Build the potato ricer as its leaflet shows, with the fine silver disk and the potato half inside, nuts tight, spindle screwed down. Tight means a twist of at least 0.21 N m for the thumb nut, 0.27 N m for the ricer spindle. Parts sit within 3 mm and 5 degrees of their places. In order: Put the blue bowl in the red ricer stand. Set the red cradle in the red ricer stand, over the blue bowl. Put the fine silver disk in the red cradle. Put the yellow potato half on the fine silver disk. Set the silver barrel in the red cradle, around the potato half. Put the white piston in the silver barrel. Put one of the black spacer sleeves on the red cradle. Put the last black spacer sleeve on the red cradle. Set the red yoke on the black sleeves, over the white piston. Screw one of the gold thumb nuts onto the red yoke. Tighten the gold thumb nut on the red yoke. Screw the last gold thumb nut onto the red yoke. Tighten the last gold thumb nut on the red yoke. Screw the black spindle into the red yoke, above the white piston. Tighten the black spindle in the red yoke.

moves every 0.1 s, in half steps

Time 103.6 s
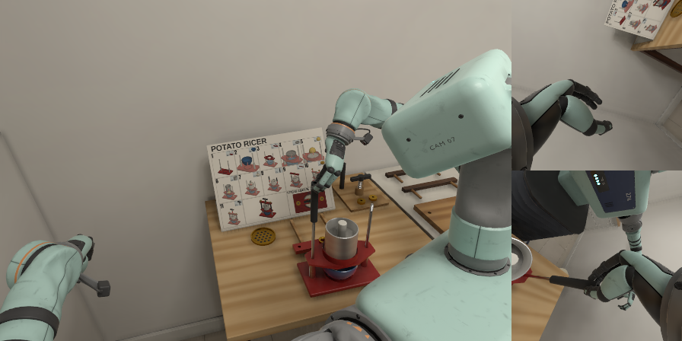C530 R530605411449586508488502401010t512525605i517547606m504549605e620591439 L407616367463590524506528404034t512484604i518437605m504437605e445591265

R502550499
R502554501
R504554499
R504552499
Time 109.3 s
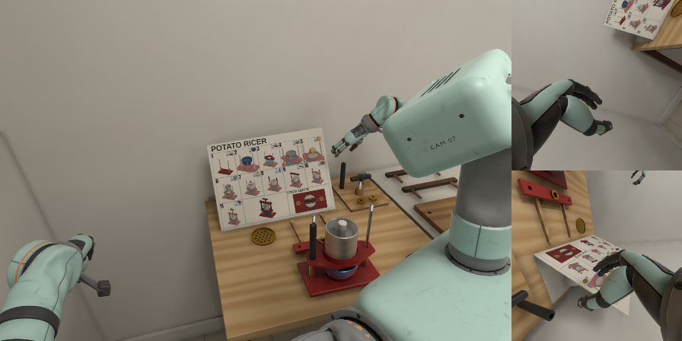C530 R569632506478585548409500459053t512506605i518572606m503572605e637599434 L407616367463590524506528404034t512484604i518437605m504437605e445591264

R529550573504534499500
R524556561504536499500
R514554539502532499500
R505544518502524501500
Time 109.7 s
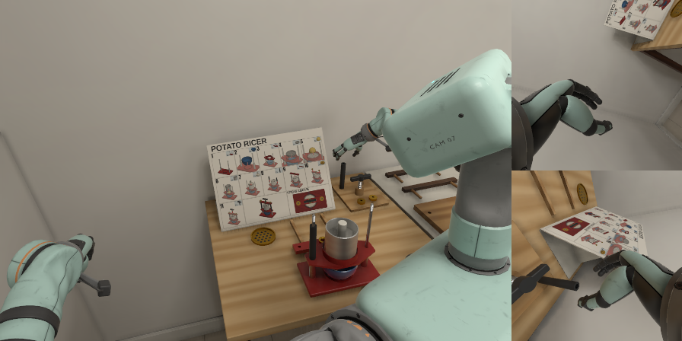C530 R573644518491585552402500483053t512506605i518572606m503572605e632604436 L407616367463590524506528404034t512484604i518437605m504437605e445591264

R501524504502514501500
R500506500
hold
hold
hold
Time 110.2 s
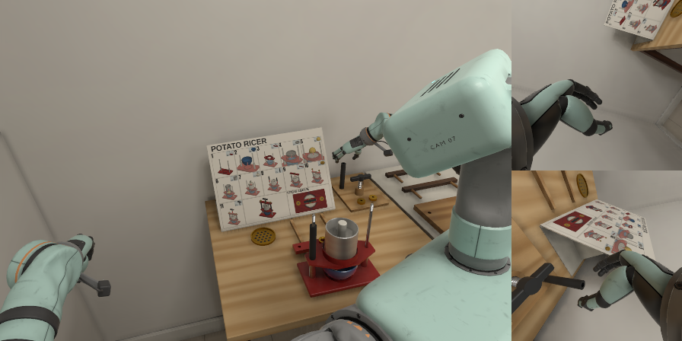C530 R574646518493584553401500487053t512506605i518572606m503572605e632606435 L407616367463590524506528404034t512484604i518437605m504437605e445591264

hold
R501496496
R499496496
hold
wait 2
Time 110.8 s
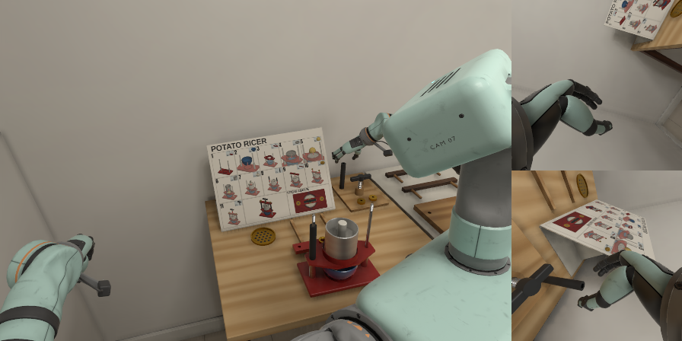C530 R573646518493584553401500486053t512506605i518572606m503572605e632606435 L407616367463590524506528404034t512484604i518437605m504437605e445591264

R502508501t500503500i500497500m500495500
R501520502
R501524504t500504500m500495500
R500524506t500503500i500497500m500495500
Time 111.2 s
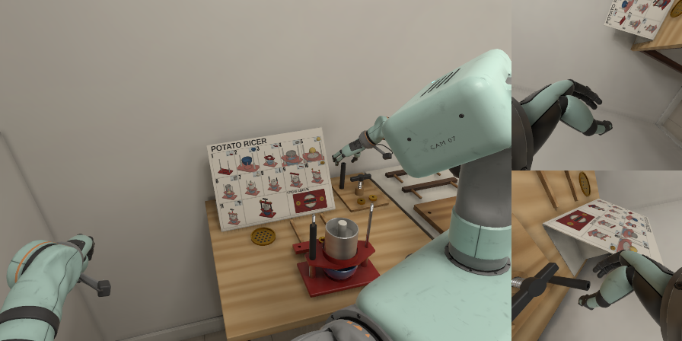C530 R573650519493584553401500486047t512509605i518570606m504568606e630608435 L407616367463590524506528404034t512484604i518437605m504437605e445591264

R501520504t500504500i500496500m500495500
R499514502m500495500
R501508502t500504500i500495500m500494500
R502506501t500504500i500494500m500494500
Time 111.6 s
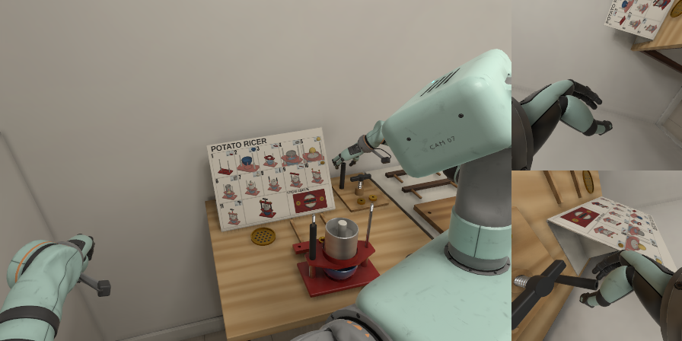C530 R573654520493584553401500486038t513513605i518566606m504561606e627609436 L407616367463590524506528404034t512484604i518437605m504437605e445591264

Rt500504500i500494500m500494500
Rt500505500i500493500m500494500
Rt500505500i500493500m500494500
Rt500505500i500492500m500494500
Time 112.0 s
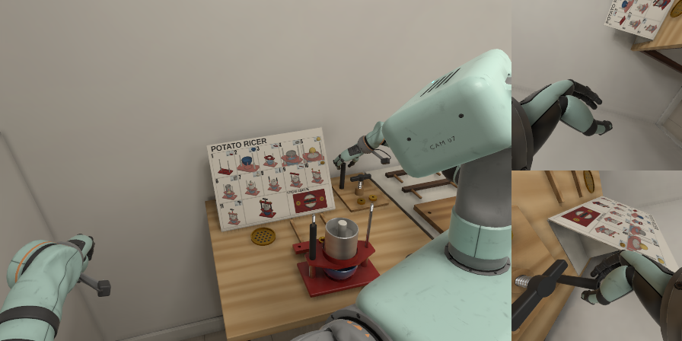C530 R573655520493584553401500486025t513518605i518557606m504554606e627610436 L407616367463590524506528404034t512484604i518437605m504437605e445591264

Rt500506500i500492500m500494500
Rt500506499i500492499m500494499
Rt500506499i500492499m500494499
Rt500501500m500496500
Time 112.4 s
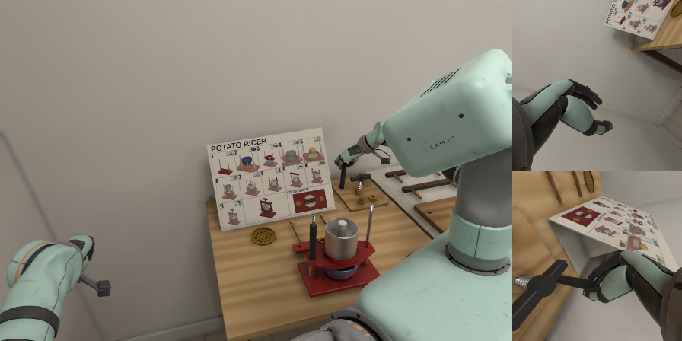C530 R573655520493584553401500486013t513523605i518549606m504548605e627610436 L407616367463590524506528404034t512484604i518437605m504437605e445591264

Rt500505499i500497499m500499499
Rt501510498i499495498m500499499
Rt501514496i499494497m500498498
hold
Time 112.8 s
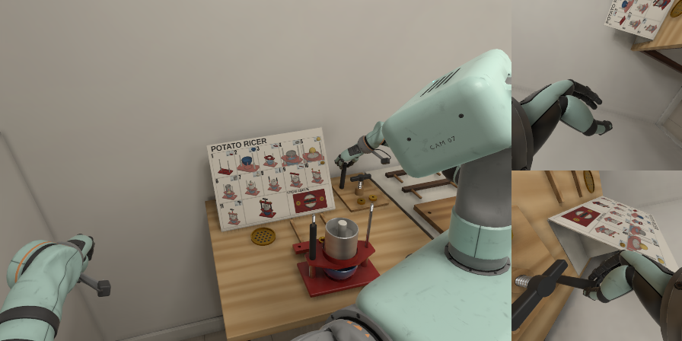C530 R573655520493584553401500486011t513524605i518548606m503547605e627610436 L407616367463590524506528404034t512484604i518437605m504437605e445591264

R501492498t501513496i500491497m500495498
R501486498t501512497
R502480499
R503474497t500510497i499492497m501496498
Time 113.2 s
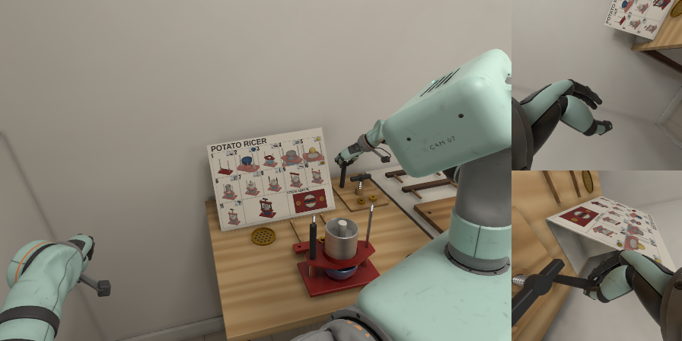C530 R573653521493584553401500487010t513524604i519548606m503547605e627609436 L407616367463590524506528404034t512484604i518437605m504437605e445591264

R501468496t500509498i499493498m501497499
R501468498
R501476498
R501486496
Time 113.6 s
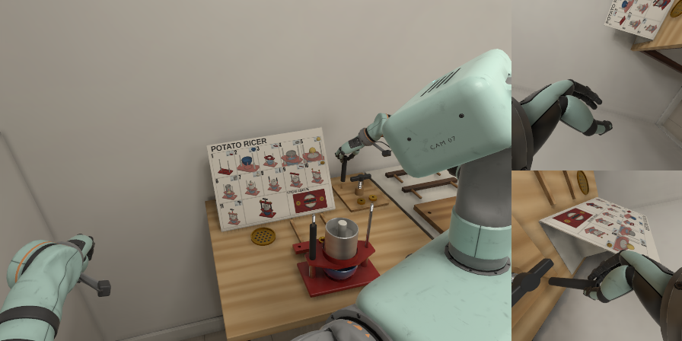C530 R573648521493584553401500487011t513524605i519548606m504547606e628606436 L407616367463590524506528404034t512484604i518437605m504437605e445591264

hold
hold
R502498499
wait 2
R502470494500492500500
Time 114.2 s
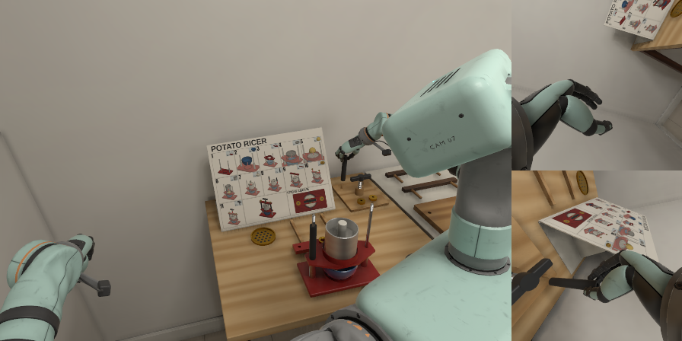C530 R573647521493584553401500486011t513524605i519548606m504547606e628606436 L407616367463590524506528404034t512484604i518437605m504437605e445591264

R501442488500484500500
R501422473500476500500
R501410454498470499500
R499410437496468499500t502510497m500496498
